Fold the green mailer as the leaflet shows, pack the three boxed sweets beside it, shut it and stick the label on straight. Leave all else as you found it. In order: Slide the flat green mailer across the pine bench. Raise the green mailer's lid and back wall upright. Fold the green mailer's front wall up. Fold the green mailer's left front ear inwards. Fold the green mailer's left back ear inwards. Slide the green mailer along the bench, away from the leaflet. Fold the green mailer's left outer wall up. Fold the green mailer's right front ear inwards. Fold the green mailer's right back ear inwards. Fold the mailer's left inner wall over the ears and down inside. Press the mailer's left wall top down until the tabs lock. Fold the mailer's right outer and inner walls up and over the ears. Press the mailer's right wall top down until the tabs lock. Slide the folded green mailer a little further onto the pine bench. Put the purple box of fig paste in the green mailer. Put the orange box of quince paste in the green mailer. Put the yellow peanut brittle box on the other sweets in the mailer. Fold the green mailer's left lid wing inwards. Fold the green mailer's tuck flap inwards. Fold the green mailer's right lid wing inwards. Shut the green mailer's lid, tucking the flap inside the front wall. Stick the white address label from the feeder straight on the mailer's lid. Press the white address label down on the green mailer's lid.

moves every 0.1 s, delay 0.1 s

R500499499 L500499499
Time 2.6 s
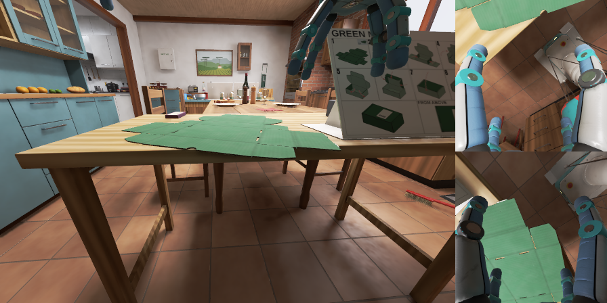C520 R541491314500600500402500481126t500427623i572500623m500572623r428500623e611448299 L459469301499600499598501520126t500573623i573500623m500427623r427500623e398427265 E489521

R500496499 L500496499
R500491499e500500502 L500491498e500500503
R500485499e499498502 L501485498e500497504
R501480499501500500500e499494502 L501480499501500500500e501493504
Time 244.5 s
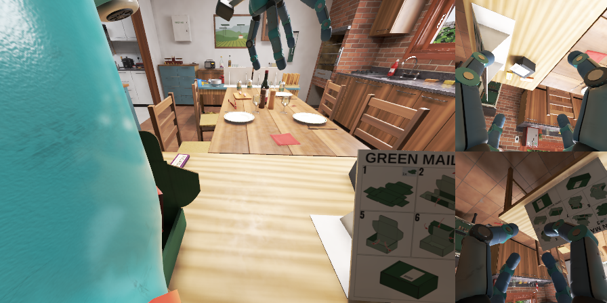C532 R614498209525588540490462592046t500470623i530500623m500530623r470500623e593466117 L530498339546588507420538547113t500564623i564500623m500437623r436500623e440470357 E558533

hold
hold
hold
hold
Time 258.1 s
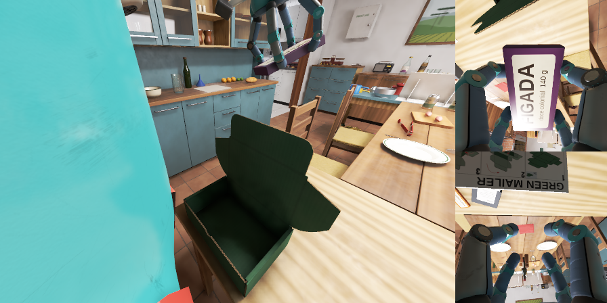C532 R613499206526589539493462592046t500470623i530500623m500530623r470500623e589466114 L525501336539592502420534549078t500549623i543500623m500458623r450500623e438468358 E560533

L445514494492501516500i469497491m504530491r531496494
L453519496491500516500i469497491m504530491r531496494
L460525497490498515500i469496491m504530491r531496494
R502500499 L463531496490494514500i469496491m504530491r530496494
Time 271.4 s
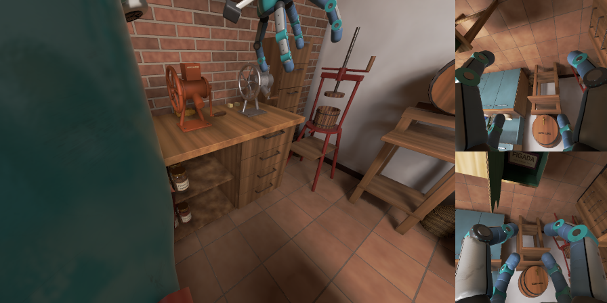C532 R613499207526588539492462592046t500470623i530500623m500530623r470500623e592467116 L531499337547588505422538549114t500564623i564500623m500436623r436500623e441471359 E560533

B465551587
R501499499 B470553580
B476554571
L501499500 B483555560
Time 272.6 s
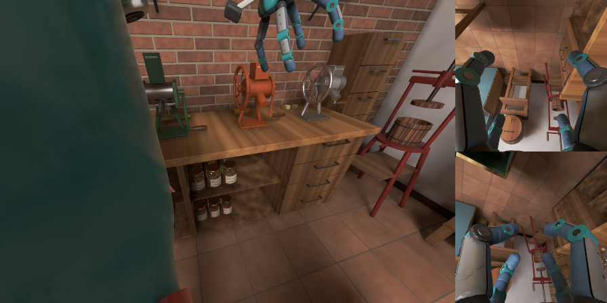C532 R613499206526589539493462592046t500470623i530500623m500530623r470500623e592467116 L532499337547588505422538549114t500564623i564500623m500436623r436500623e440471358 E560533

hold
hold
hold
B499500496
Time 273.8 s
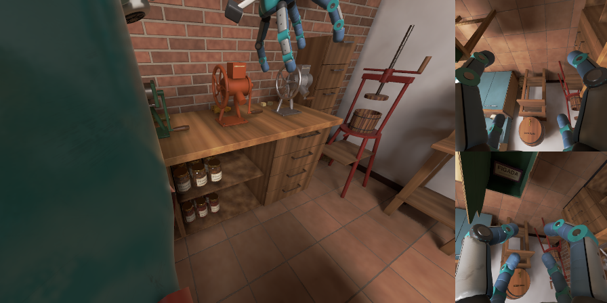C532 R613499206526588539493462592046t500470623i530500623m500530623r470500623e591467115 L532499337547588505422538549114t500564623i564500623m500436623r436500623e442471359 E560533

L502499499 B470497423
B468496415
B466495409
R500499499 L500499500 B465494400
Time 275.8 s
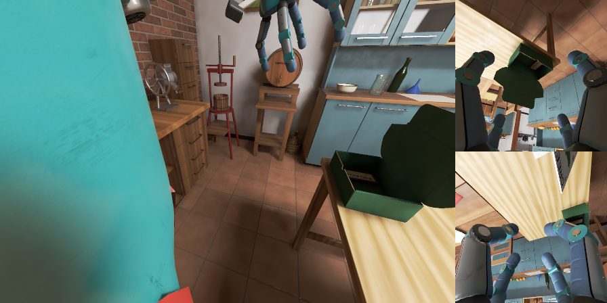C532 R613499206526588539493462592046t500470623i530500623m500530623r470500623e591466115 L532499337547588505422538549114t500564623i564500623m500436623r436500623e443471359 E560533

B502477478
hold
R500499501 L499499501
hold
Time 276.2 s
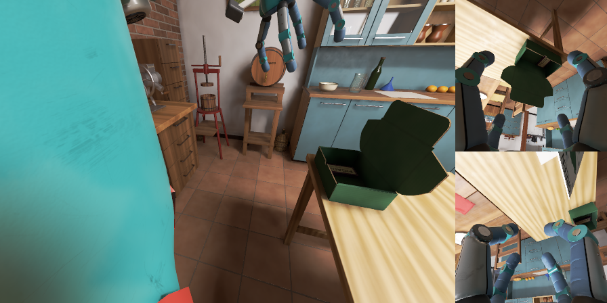C532 R613499206526588539493462592046t500470623i530500623m500530623r470500623e590466114 L532499337546588505422538549114t500564623i564500623m500436623r436500623e442471359 E560533

R498498499
hold
hold
hold
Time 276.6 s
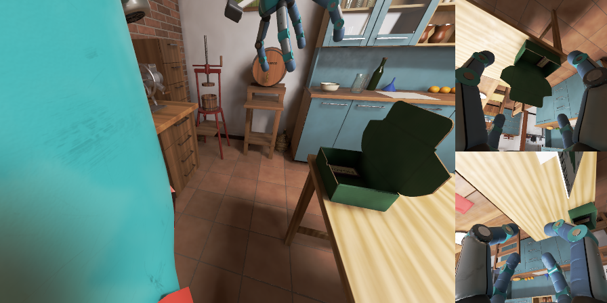C532 R613499206526588539493462592046t500470623i530500623m500530623r470500623e591466115 L532499337547588505422538549114t500564623i564500623m500436623r436500623e442471359 E560533

hold
hold
R502513483499504502500t500495500i504500500m500505500r495500500 B500500500
R505527467497508504500t500487500i513500500m500513500r487500500
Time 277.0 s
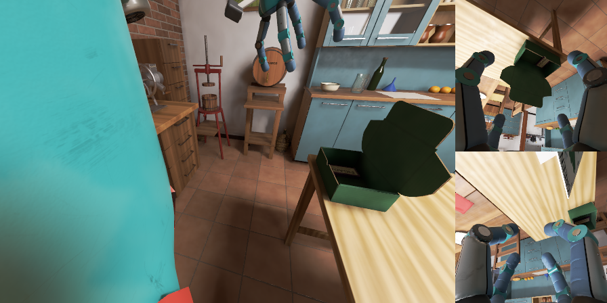C532 R613499205526588539493462592047t500470623i530500623m500530623r470500623e591466115 L532499337547588505422538549114t500564623i564500623m500436623r436500623e442471359 E560533

R506532461497510505500t500479500i521500500m500521500r479500500
R505531462497510505500t500475500i526500500m500526500r474500500
R506532462497510505500t500480500i523500500m500524499r477500500
R506532462497510505500t500486500
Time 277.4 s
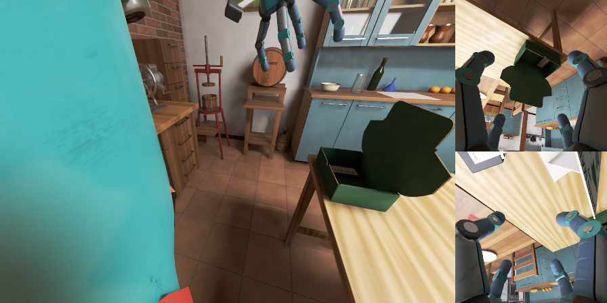C532 R616514188524592531510466594093t500446623i553500624m500552624r447500624e581462105 L532499337547588505422538549114t500564623i564500623m500436623r436500623e442471359 E560533

R506532462497510505500
R506531462497510505500m500503500
R506531462496510505500
R506532462496510505500i501500500
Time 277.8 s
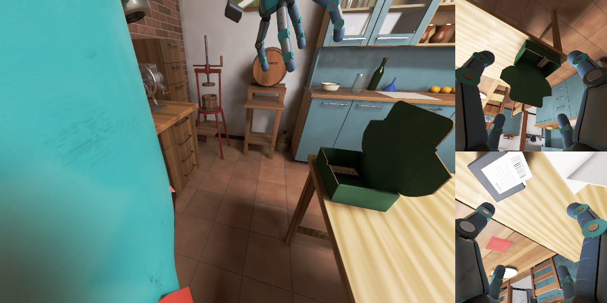C532 R620531169521595521529473592114t500436623i563500623m500564623r437500623e573455100 L532499337547588505422538549114t500564623i564500623m500436623r436500623e442471359 E560533

R507532462497510505500
R507532461497510505500
R506532461497510505500
R506532462497510505500
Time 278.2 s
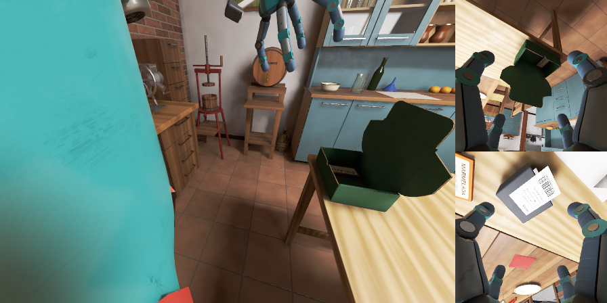C532 R622544154516597515542479588115t500436623i564500623m500564623r437500623e572456099 L532499337547588505422538549114t500564623i564500623m500436623r436500623e442471359 E560533

R506531463497509505500
R506532463497509505500
R506532462497510505500
R506531462496510505500
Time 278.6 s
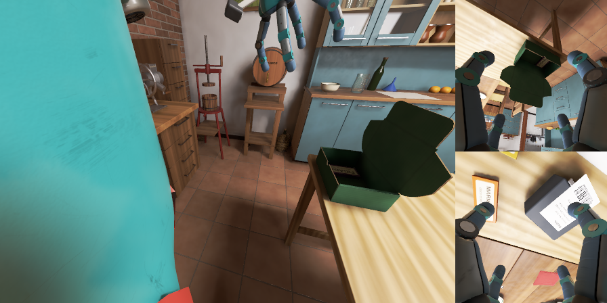C532 R625558137510599509556487582115t500436623i564500623m500564623r437500623e572462098 L532499337547588505422538549114t500564623i564500623m500436623r436500623e442471359 E560533

R506532461496510505500
R507532462497510505500
R506532462497510505500
R506529465497509504500
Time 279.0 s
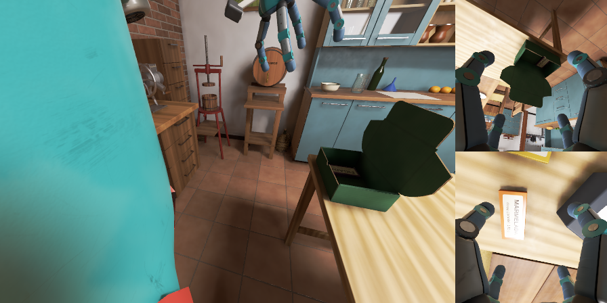C532 R628573120503600503569496572115t500436623i564500623m500564623r437500623e573473097 L532499337547588505422538549114t500564623i564500623m500436623r436500623e442471359 E560533

R503517479498506503500
R501505493
hold
hold
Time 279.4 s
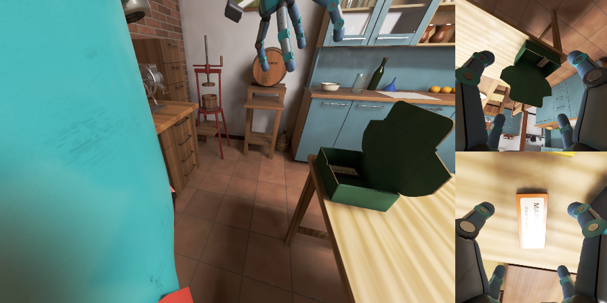C532 R630580112499600500574500567115t500436623i564500623m500564623r437500623e574482099 L532499337547588505422538549114t500564623i564500623m500436623r436500623e442471359 E560533

R505514501
R510529502499500499500e510529513
R507537502
R503535501
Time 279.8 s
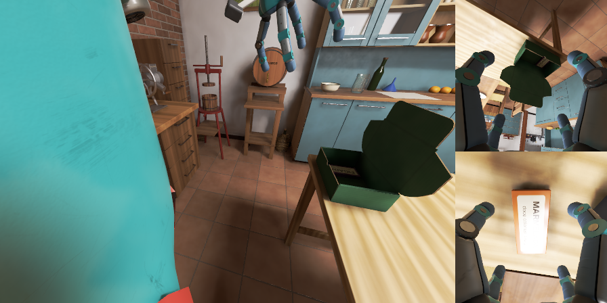C532 R632588113500600500574500568115t500436623i564500623m500564623r437500623e576488102 L532499337547588505422538549114t500564623i564500623m500436623r436500623e442471359 E560533

R499527500
R499517500
R500511499
R500509500
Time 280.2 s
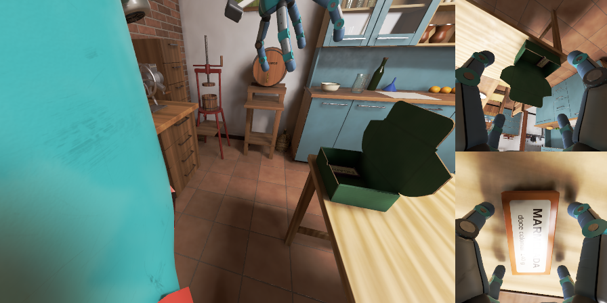C532 R632599113500600500574500568115t500436623i564500623m500564623r437500623e577499106 L532499337547588505422538549114t500564623i564500623m500436623r436500623e442471359 E560533

hold
R499501500
hold
hold
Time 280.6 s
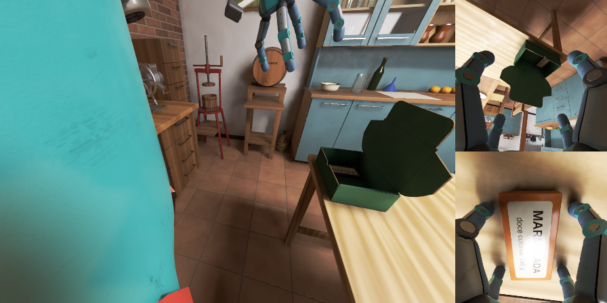C532 R633601113500600499574500568115t500436623i564500623m500564623r436500623e577501108 L532499337547588505422538549114t500564623i564500623m500436623r436500623e442471359 E560533

Rt500506500i495500500m500496500r505500500
hold
Rm500496500
Ri494500500m500495500r505500500
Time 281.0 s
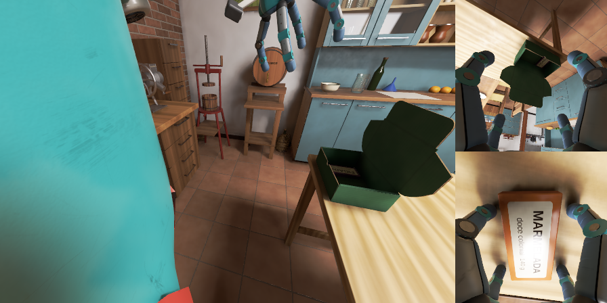C532 R633601113500600499574500568108t500440623i561500623m500561623r439500623e577501107 L532499337547588505422538549114t500564623i564500623m500436623r436500623e442471359 E560533

Ri494500500m500495500r505500500
Rt500499500i494500500m500495500r505500500
Rt500497500i494500500m500495500r506500500
Ri493500500m500494500r506500500
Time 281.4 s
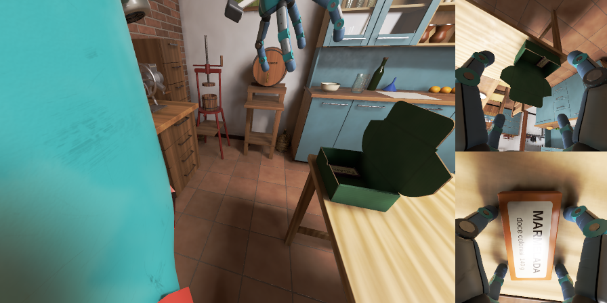C532 R633601113501600499574500568104t500440623i557500622m500557623r443500623e577501107 L532499337547588505422538549114t500564623i564500623m500436623r436500623e442471359 E560533

Ri493500501m500494500r506500500
Ri493500501m500494500r506500500
Ri493500501m500494501r507500501
Rm500494500r507500500
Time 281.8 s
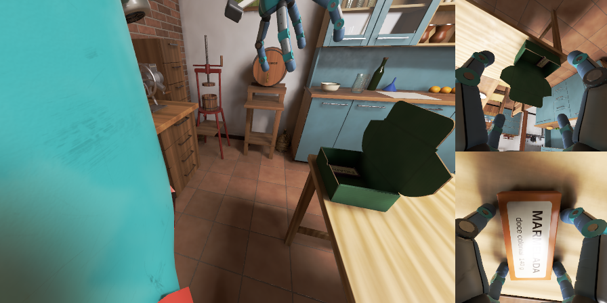C532 R633601113500600500574500568101t500438623i554500623m500552623r448500622e577501107 L532499337547588505422538549114t500564623i564500623m500436623r436500623e442471359 E560533

Rm500494500
Ri494500500r501500500
Rm500499500
hold
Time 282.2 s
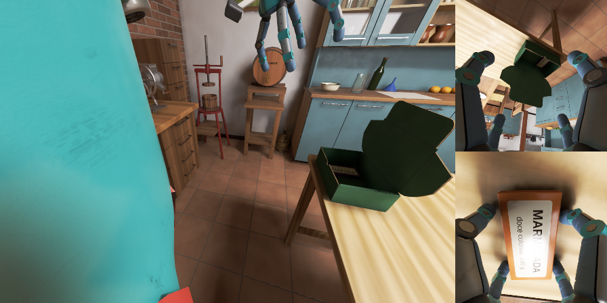C532 R633601113500600500574500568097t500438623i551500623m500549623r451500622e577501107 L532499337547588505422538549114t500564623i564500623m500436623r436500623e442471359 E560533

Ri494500500
hold
hold
Ri494500500
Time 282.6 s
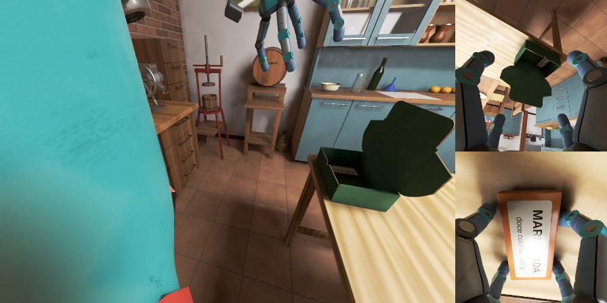C532 R633601113501600500574500568098t500438623i548500622m500549623r450500623e577501107 L532499337547588505422538549114t500564623i564500623m500436623r436500623e442471359 E560533

hold
Rt500502500i499500500r502500500
Rt500516500i487500499m500487499r514500499
Rt500525499i475500496m500475496r526500496
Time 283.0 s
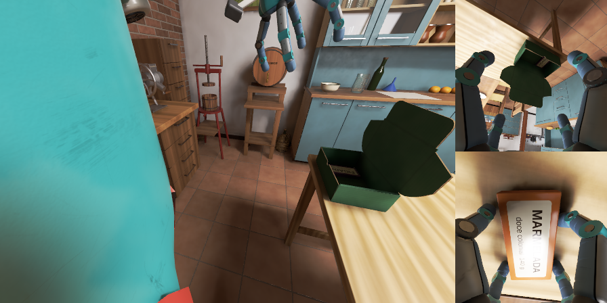C532 R633601113501600500574500568096t500439623i547500622m500549623r450500623e577501107 L532499337547588505422538549114t500564623i564500623m500436623r436500623e442471359 E560533

Rt500529497i467500492m500466492r534500492
Rt500522497r534500492
R499499499
R499495499t500520498r532500493
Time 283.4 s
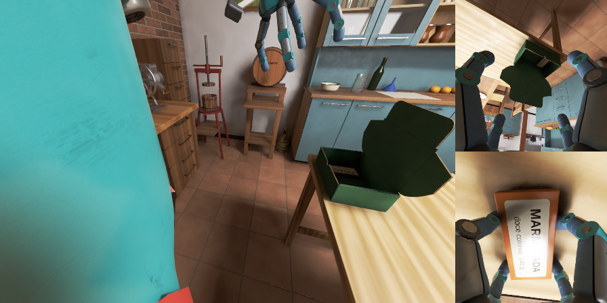C532 R633601113501600500574500568082t500449623i542500622m500545623r453500622e577501107 L532499337547588505422538549114t500564623i564500623m500436623r436500623e442471359 E560533

R499487499
R500478500
R500472500
R499467500
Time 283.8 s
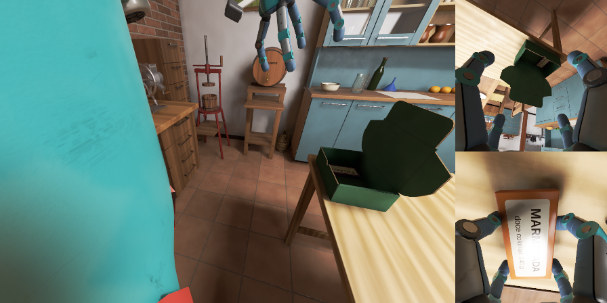C532 R632595113500600499574500568081t500450623i542500622m500544623r453500622e577497105 L532499337547588505422538549114t500564623i564500623m500436623r436500623e442471359 E560533

R497464508501498499500
R494463524502493497500
R492462535503491495500
R491462537504490495500
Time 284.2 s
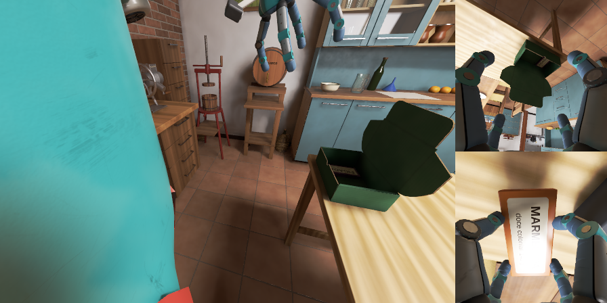C532 R631580120504600501569496572081t500450623i542500622m500544623r453500622e575484100 L532499337547588505422538549114t500564623i564500623m500436623r436500623e442471359 E560533

R491463537504490495500
R491463537503490495500i471501493r533501493
R491462537503490495500i471501493m499470493r533501493
R491462537503490495500i471501493m499470493r533501493
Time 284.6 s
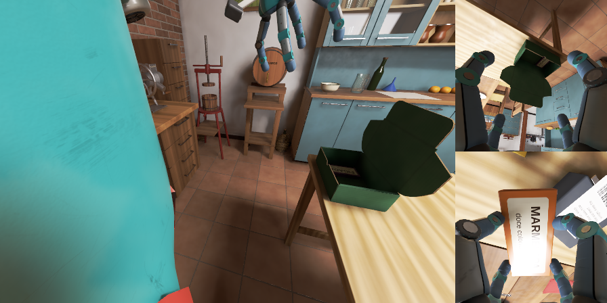C532 R626562139512599508555487582081t500450623i542500623m500544623r453500623e573467098 L532499337547588505422538549114t500564623i564500623m500436623r436500623e442471359 E560533

R492463537503490495500i471502492m499470492r533502493
R491463536504490496500i471502492m499470492r533502493
R491463536504490496500i471502492m499470492r533502492
R491463537503490495500i471502492m499470492r533502492
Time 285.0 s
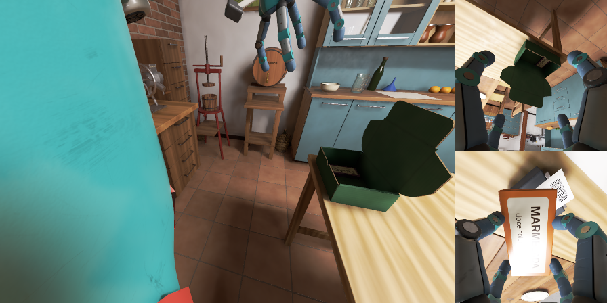C532 R623548153517598515542480588081t500450623i542500623m500544623r453500623e573461098 L532499337547588505422538549114t500564623i564500623m500436623r436500623e442471359 E560533

R491463537503490495500i471502492m499470492r533502492
R491463536503490495500i471502492m499470492r533502492
R491463536503490495500i471502492m499470492r533502492
R491463537503490495500i471502492m499470492r533502492
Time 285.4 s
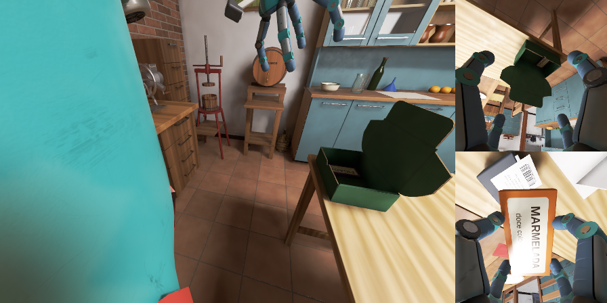C532 R619530172522595523525472593081t500450623i542500623m500544623r453500623e574456100 L532499337547588505422538549114t500564623i564500623m500436623r436500623e442471359 E560533

R491463537504490495500i471502492m498470492r533502492e509503506
R492463537504490495500i471502492m498470492r533503492
R492462537503490495500i471503492m498470492r533503492
R491463537503490495500i471503492m498470492r533503492
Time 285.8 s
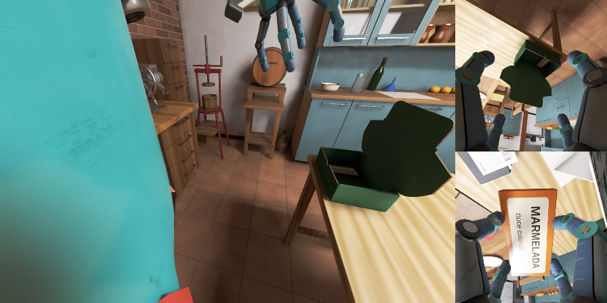C532 R615514189525592531508466594081t500450623i542500623m500544623r453500623e579460104 L532499337547588505422538549114t500564623i564500623m500436623r436500623e442471359 E560533

R491463536503490495500i471503492m498470492r533503492
R491463536503490495500i471503492m498470492r533503492
R493471528503493496500i471503492m498470492r533503492
R496486513i471503492m498470492r533503492
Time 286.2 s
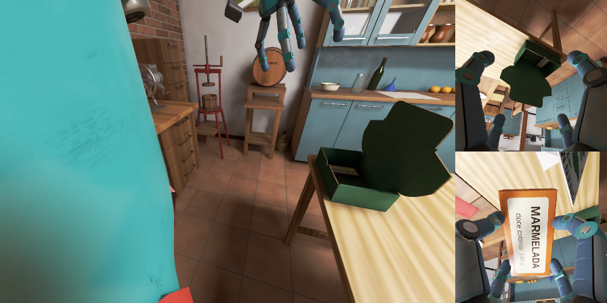C532 R612500203526589538494463593081t500450623i542500623m500544623r453500623e587465111 L532499337547588505422538549114t500564623i564500623m500436623r436500623e442471359 E560533

R499496502501499500500i471503492m498470492r533503492
R499499499i471503492m498470492r533503492
Ri471503492m498470492r533503492
Ri471503492m498470492r533504492 B500500499
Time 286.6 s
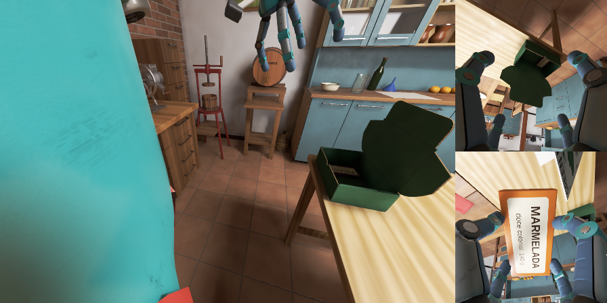C532 R612499205526588539492462592081t500450623i542500623m500544623r453500623e589466113 L532499337547588505422538549114t500564623i564500623m500436623r436500623e442471359 E560533

Ri471504492m498470492r533504492 B500500496
Ri471504492m498470492r533504492 B500500490
Ri471504492m498470492r533504492 B500500484
Ri471504492m498470492r533504492 B500499479
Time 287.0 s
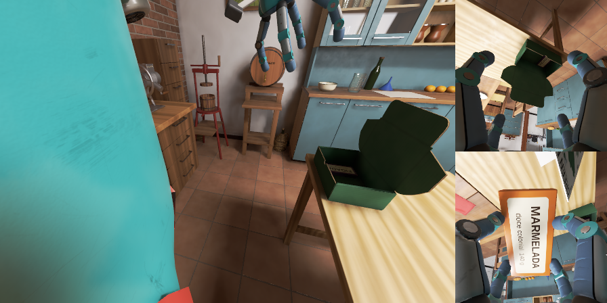C532 R611499205526588539492462592081t500450623i542500623m500544623r453500623e590466114 L532499337547588505422538549114t500564623i564500623m500436623r436500623e441471358 E560533

Ri471504492m498470492r533504492 B500499475
Ri471504492m498470492r533504492 B500498471
R500499499i471504492m497470492r533504492 L501499500 B500497465
Ri471504492m497470492r533504492 B500496461
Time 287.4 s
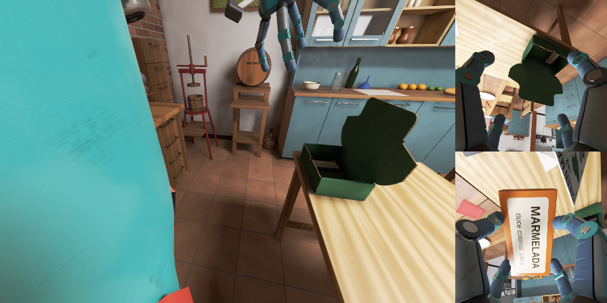C532 R612499205526588539492462592081t500450623i542500623m500544623r453500623e591466115 L532499337547588505422538549114t500564623i564500623m500436623r436500623e441471358 E560533

Ri471504492m497470492r533504492 B500495457
Ri471504492m497470492r533504492 B500494453
Ri471504492m497470492r533504492 L500499499 B500493448
Ri471504492m497470492r533504492 B500491444
